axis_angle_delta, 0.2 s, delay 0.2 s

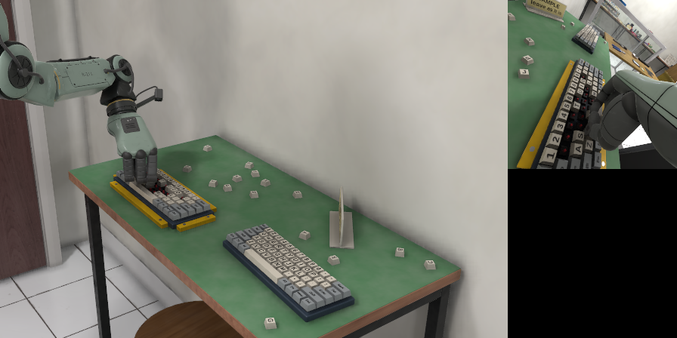R 361 285 21, 3 -5 -100, 34 -94 6, 0, tips 21 48 125, 26 62 127, 8 52 80, -13 49 71. Base. Camera 506 -1042 650, 6 91 -41, 100 -7 1

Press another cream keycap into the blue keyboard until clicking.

position: 0.6 -1.6 1.4; rotation: -0.33 0.91 -0.24 1.0; gripper: 1.0; thumb: 0.1 -1.2 0.4; index: -0.2 1.5 0.4; middle: 0.0 0.0 0.6; ring: 0.0 -0.1 0.8
